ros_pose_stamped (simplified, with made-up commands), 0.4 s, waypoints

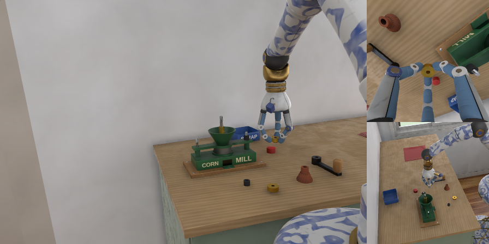R 571 -69 91, 0 0 -100, 93 37 0, 23, tips 0 -20 146, 17 9 146, -17 9 146. Base. Camera -213 364 369, 96 -17 -23, -19 -98 -8
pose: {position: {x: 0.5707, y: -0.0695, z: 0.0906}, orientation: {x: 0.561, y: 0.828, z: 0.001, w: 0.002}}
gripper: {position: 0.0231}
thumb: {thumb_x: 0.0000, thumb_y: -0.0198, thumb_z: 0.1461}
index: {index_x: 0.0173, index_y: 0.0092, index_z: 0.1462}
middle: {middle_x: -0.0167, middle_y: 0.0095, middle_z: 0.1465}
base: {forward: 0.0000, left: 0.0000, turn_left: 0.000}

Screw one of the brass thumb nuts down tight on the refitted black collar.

pose: {position: {x: 0.6136, y: -0.0085, z: 0.1438}, orientation: {x: 0.660, y: 0.751, z: 0.002, w: -0.001}}
gripper: {position: 0.0084}
thumb: {thumb_x: 0.0000, thumb_y: -0.0078, thumb_z: 0.1409}
index: {index_x: 0.0009, index_y: 0.0004, index_z: 0.1380}
middle: {middle_x: -0.0008, middle_y: -0.0005, middle_z: 0.1375}
base: {forward: 0.0001, left: -0.0001, turn_left: 0.000}
